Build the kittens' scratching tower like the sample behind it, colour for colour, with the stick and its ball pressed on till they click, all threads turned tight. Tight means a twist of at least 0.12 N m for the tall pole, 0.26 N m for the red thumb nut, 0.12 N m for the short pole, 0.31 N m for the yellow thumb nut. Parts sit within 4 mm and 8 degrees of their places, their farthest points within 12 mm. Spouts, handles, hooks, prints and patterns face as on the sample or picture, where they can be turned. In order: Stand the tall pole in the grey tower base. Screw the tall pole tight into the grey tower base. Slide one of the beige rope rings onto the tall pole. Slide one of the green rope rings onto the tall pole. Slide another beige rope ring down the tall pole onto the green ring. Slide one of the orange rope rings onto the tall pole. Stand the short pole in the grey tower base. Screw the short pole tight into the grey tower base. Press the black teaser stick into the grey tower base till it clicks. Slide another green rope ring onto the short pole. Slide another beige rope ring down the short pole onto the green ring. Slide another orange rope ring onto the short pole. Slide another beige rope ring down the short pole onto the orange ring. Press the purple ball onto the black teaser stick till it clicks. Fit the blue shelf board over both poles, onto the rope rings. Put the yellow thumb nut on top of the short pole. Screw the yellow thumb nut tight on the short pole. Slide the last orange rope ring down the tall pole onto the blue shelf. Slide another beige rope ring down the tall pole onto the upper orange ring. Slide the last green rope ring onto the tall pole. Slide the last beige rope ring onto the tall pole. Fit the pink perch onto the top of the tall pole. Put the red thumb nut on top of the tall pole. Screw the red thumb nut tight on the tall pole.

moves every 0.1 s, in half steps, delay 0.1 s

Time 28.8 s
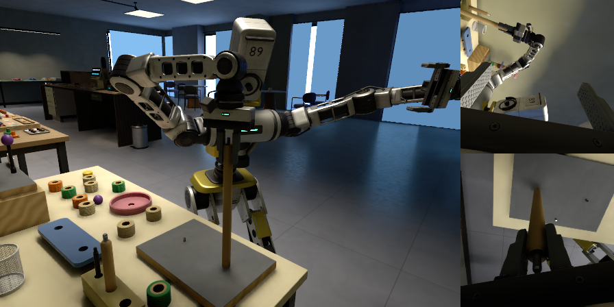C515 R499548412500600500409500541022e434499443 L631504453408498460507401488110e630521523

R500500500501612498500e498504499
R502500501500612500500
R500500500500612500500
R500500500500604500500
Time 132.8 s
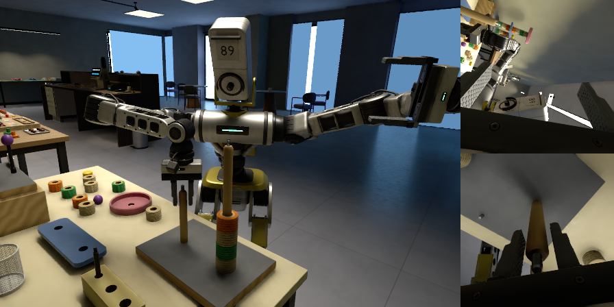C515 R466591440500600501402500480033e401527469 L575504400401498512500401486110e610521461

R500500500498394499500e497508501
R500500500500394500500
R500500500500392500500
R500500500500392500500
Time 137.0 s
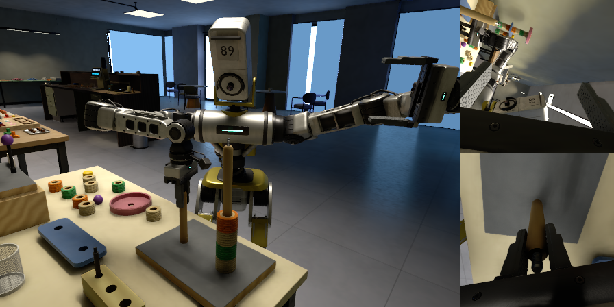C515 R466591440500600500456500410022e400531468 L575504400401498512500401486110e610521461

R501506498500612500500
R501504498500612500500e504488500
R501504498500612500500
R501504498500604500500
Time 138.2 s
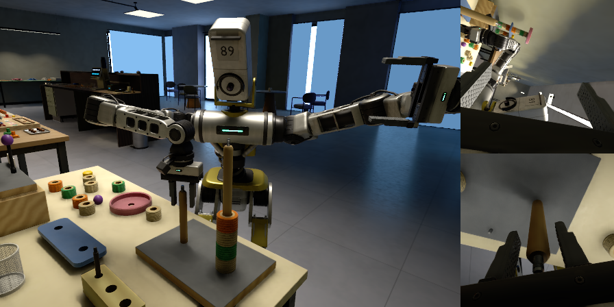C515 R467592440500600500402500521045e401527469 L575504400401498512500401486110e610521461

R500494504
R501486510
R502474515
R503462518e497476512
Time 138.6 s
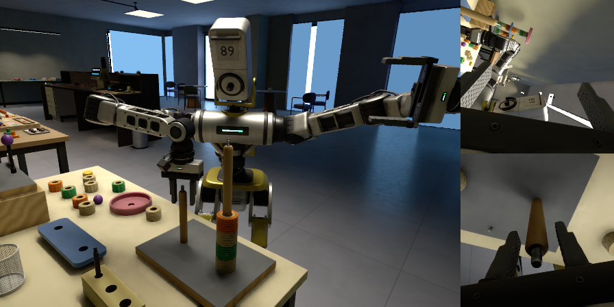C515 R467590442500600500402500521045e401527469 L575504400401498512500401486110e610521461

R498466503
R489482476500502500500
R478500446500504500500
R468514423502506501500
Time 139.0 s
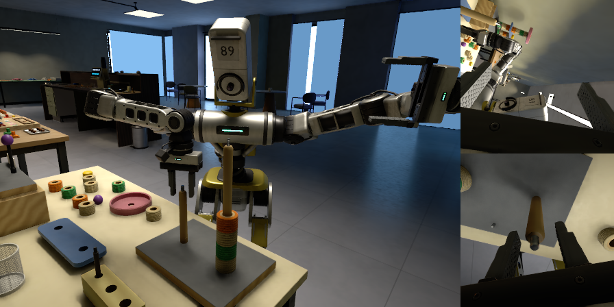C515 R465584440500600500402500522045e401523471 L575504400401498512500401486110e610521461

R460522413502506501500
R455526415500506500500
R448524422498504499495
R442524428498504499500
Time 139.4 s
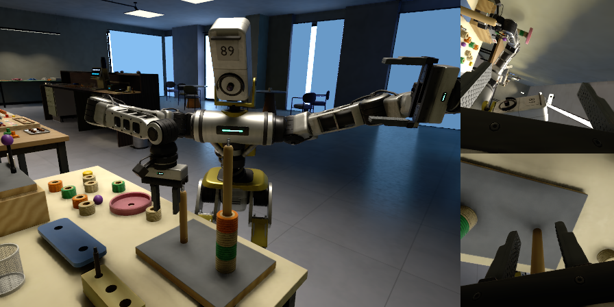C515 R457588422500600501403500526045e402528468 L575504400401498512500401486110e610521461

R433524434499506502500
R427526440499506502500e499512497
R423524446
R418522453498504499500
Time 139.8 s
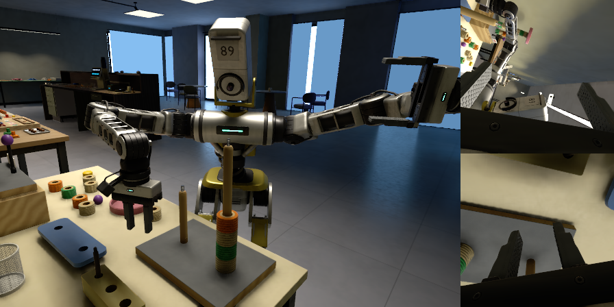C515 R440594406500600501404500529040e402533467 L575504400401498512500401486110e610521461

R422520463500506500500
R434518470499504502500
R450512478499502502500
R466508486
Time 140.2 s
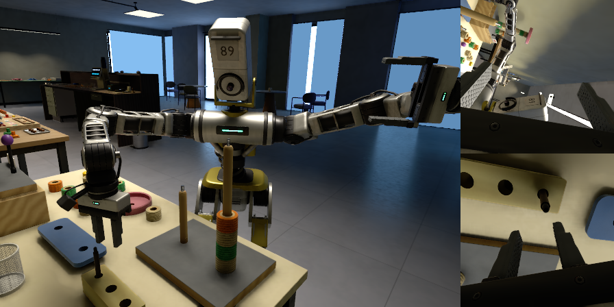C515 R426598400500600501405500532040e401535467 L575504400401498512500401486110e610521461

R484504492
R495502497
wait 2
R500500500500502500500
hold
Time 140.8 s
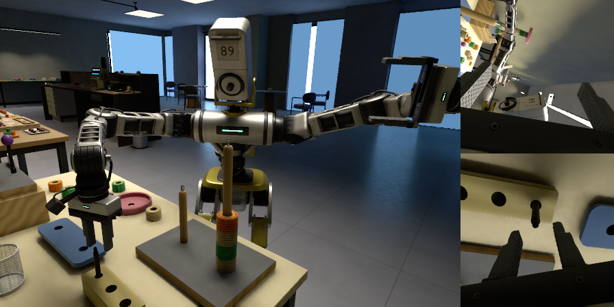C515 R423599399500600501405500532040e401537467 L575504400401498512500401486110e610521461

hold
R499512494
R496524488498500499500
R495538485
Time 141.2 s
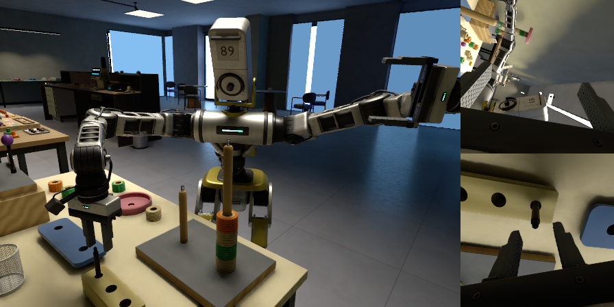C515 R423599398500600501406500533040e401537466 L575504400401498512500401486110e610521461

R495544485
R496540491
R498528496
R500514500
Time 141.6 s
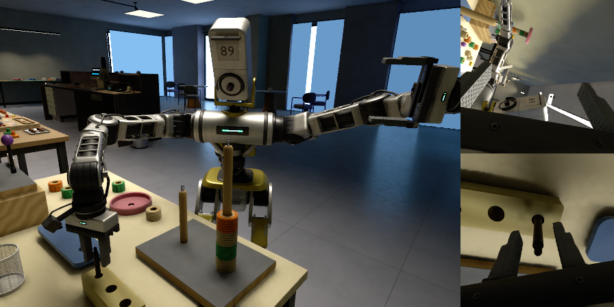C515 R422608395500600500406500533040e403541464 L575504400401498512500401486110e610521461

hold
hold
R500500500500500500460
hold
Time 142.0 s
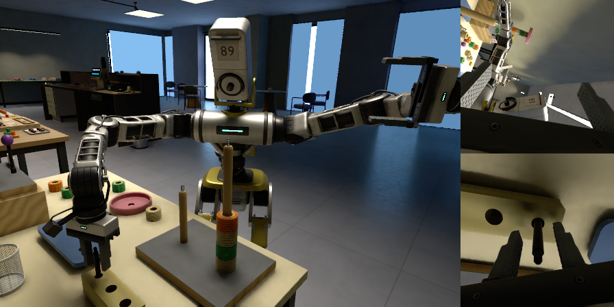C515 R422610395500600500406500533040e403542464 L575504400401498512500401486110e610521461

hold
hold
hold
hold
R500486500
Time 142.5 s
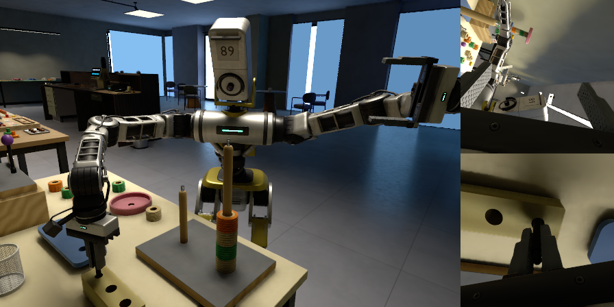C515 R422610395500600500406500533010e403542464 L575504400401498512500401486110e610521461

R500470500
R500450500
R501438503
R508438517500496500500
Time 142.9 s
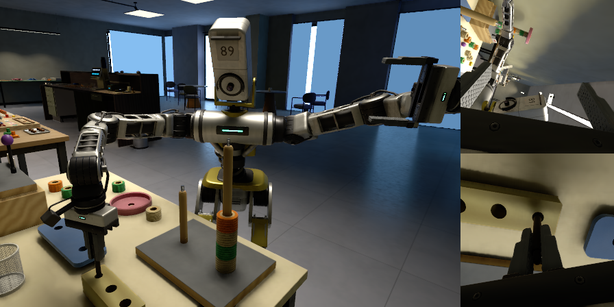C515 R422602395500600500406500533010e403540465 L575504400401498512500401486110e610521461

R520444536500490500500
R534452562500482500500
R546460584500476500500e462470545
R552464594502474501500e466470547
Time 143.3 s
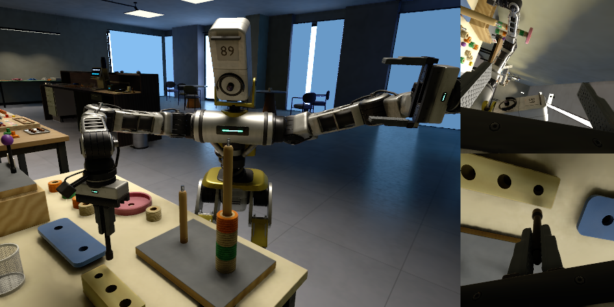C515 R429590408500600499402500521010e396532473 L575504400401498512500401486110e610521461

R553464595503472499500
R553464595503472499500
R553464595501472498500
R553464595501474498500
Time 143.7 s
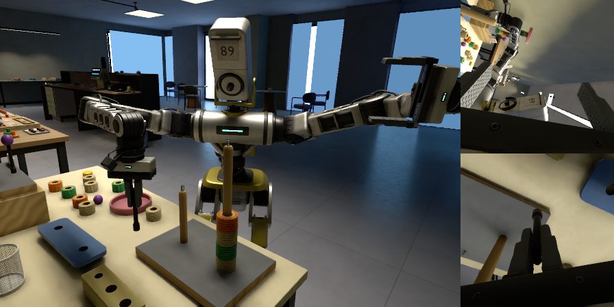C515 R439583426500600499400500504010e391529479 L575504400401498512500401486110e610521461

R553468592503474499500
R556474583502472501500
R560482573502472501500e509478496
R564492559501472498500e519476486
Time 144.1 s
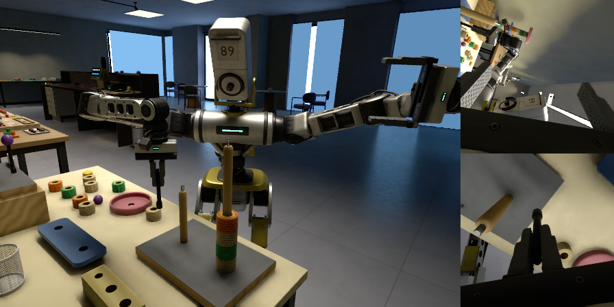C515 R450576445499600499401499483010e389526484 L575504400401498512500401486110e610521461

R566502546501472498500
R571514530501474498500
R575526516503474499500
R577538501500472500500
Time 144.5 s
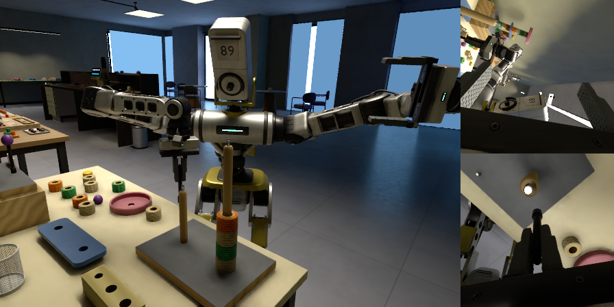C515 R465578453500600499407500464010e395521478 L575504400401498512500401486110e610521461

R580548489500472500500
R582556479501474498500
R582560471499474497500
R574556473498478499500e571522451
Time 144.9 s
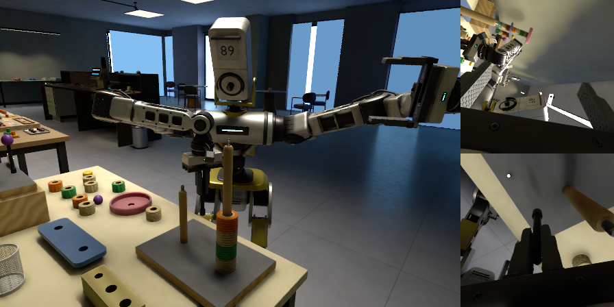C515 R484590450500600500417500444010e414525460 L575504400401498512500401486110e610521461

R560546476498482499500e563518464
R542532482498486499500
R524520489
R510508495500496500500
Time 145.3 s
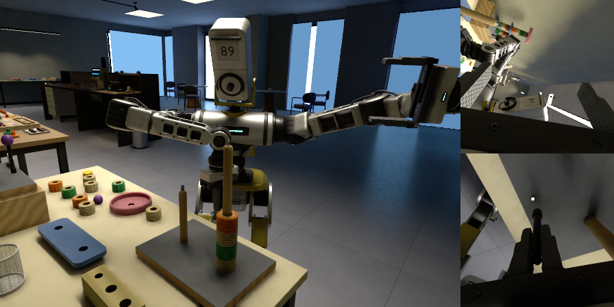C515 R494597446500600500424500436010e423528455 L575504400401498512500401486110e610521461

R503502499500498500500
hold
hold
hold
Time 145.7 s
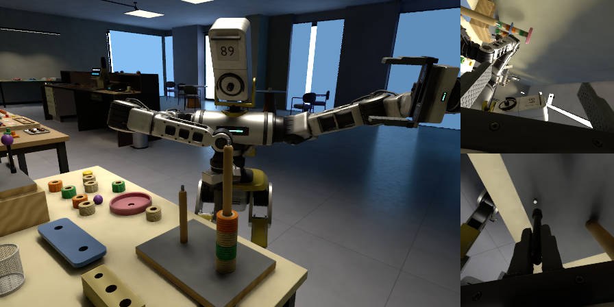C515 R494598446500600500424500435010e424529454 L575504400401498512500401486110e610521461

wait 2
R505500492
R512500484
R513504482500502500500
R511508486
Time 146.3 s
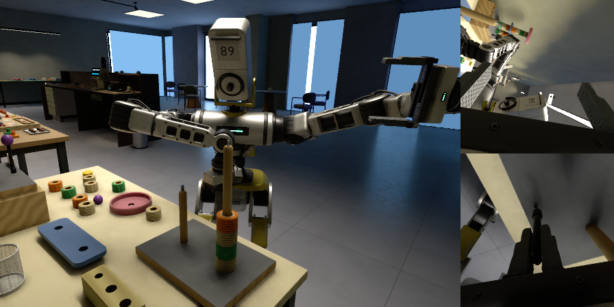C515 R496598444500600500424500435010e426529454 L575504400401498512500401486110e610521461

R508510491
R502508497
R500506500
hold
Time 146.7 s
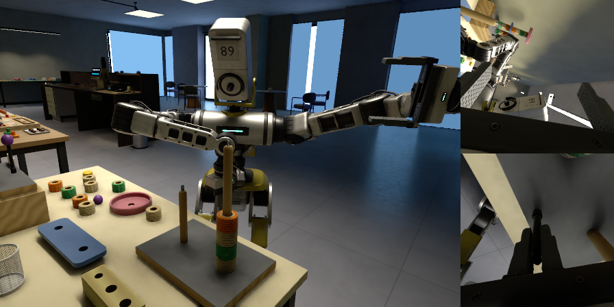C515 R497600442500600500424500435010e427530453 L575504400401498512500401486110e610521461

R500500500
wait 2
R500500500
R500502500
R499504502
R499506502
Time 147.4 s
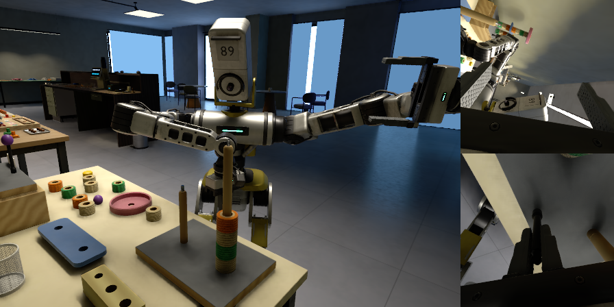C515 R497600442500600500424500435010e427530453 L575504400401498512500401486110e610521461

R500508500
R500510500
R500510500
R500508500
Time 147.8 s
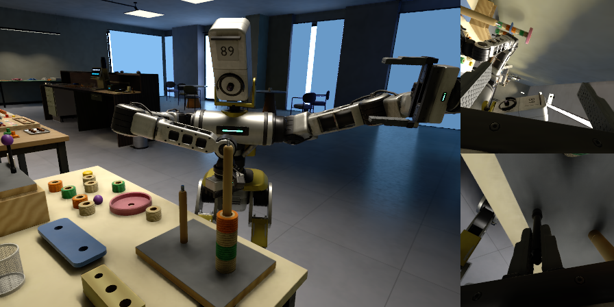C515 R497602443500600500424500435010e427531453 L575504400401498512500401486110e610521461

hold
R500504500
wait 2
R500508500
R500514500
